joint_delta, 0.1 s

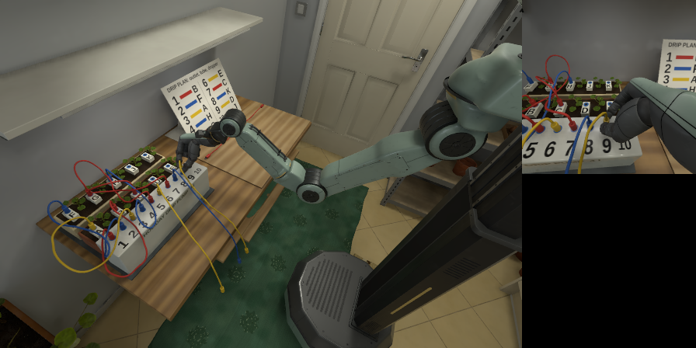R joints -12 36 93 3 -84 45, 779 209 966, 14 51 -85, 94 -34 -5, 1, tips 20 42 148, 22 70 150, 8 54 77, -14 51 69. Torso joints 569. Base. Camera 281 674 1613, 27 -64 -72, -88 -46 9

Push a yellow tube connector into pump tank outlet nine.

R500498499500503500499t501507498i501493498m500500500r500500500
